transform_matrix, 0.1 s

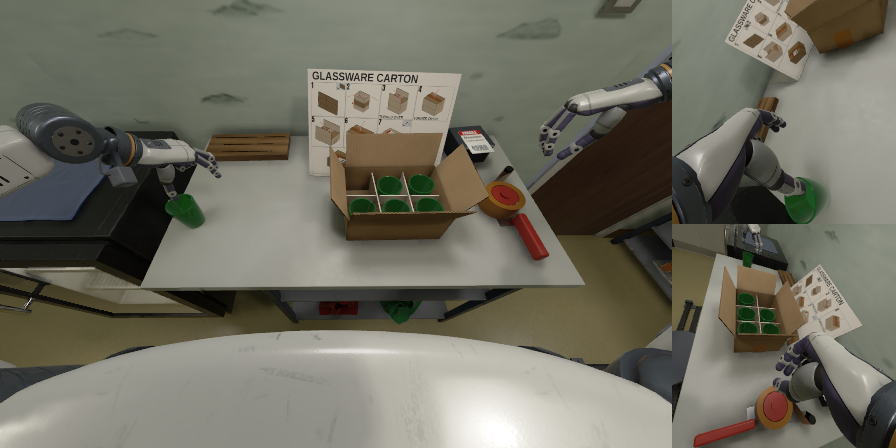R 498 -458 247, -21 13 -97, 51 86 0, 10, tips 15 34 124, 21 59 125, 4 59 125, -12 60 122, -28 62 109. L 493 339 154, 8 9 -99, -74 67 0, 91, tips 15 7 124, 24 -100 126, 7 -100 125, -10 -41 66, -22 -39 59. Base. Head 0 57. Camera 120 0 556, 54 0 -84, 0 -100 0
right matrix: -0.833 0.513 -0.207 0.498 0.498 0.858 0.125 -0.458 0.242 0.001 -0.970 0.247; gripper: 0.010; thumb: 0.015 0.034 0.124; index: 0.021 0.059 0.125; middle: 0.004 0.059 0.125; ring: -0.012 0.060 0.122; little: -0.028 0.062 0.109
left matrix: -0.668 -0.740 0.081 0.493 -0.735 0.673 0.085 0.339 -0.117 -0.002 -0.993 0.154; gripper: 0.091; thumb: 0.015 0.007 0.124; index: 0.024 -0.100 0.126; middle: 0.007 -0.100 0.125; ring: -0.010 -0.041 0.066; little: -0.022 -0.039 0.059
base: 0.000 0.000 0.000
head: 0.000 1.000

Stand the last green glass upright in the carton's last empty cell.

right matrix: -0.833 0.513 -0.207 0.498 0.498 0.859 0.124 -0.458 0.241 0.000 -0.970 0.247; middle: 0.004 0.060 0.125
left matrix: -0.668 -0.740 0.081 0.491 -0.735 0.673 0.088 0.393 -0.120 -0.001 -0.993 0.139; ring: -0.010 -0.041 0.065
head: 0.001 1.000
